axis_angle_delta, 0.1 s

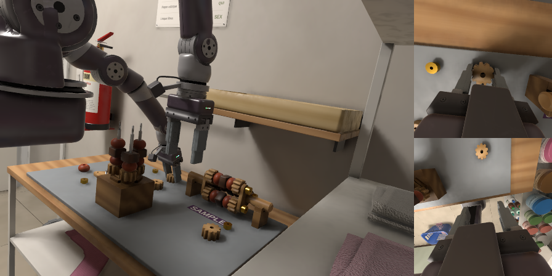R 332 -231 252, 0 0 -100, 0 -100 0, 64. L 659 97 32, 34 -2 -94, -8 -100 0, 46. Base. Camera -109 -621 405, 78 59 -19, 62 -77 14

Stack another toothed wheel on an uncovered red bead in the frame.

right position: 0.0 0.0 0.0
left position: 0.0 0.0 0.4; rotation: -0.21 -0.96 0.19 0.1; gripper: 4.3
base: 0.0 0.0 0.0
